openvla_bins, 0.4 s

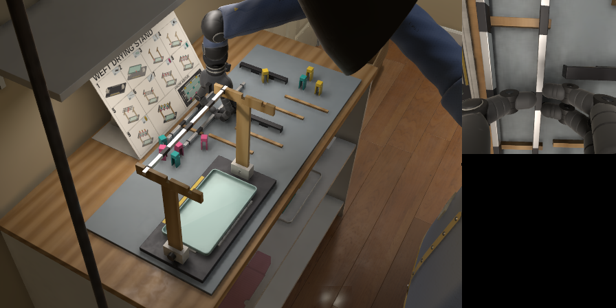R -47 -131 1954, 0 71 71, 85 37 -37, 5, tips 0 -15 157, 15 13 159, -15 13 159. Base. Camera 1318, 0 -70 -71

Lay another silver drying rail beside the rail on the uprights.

128 125 125 128 128 128 0 128 129 128 128 126 127 128 127 127 128 128 128
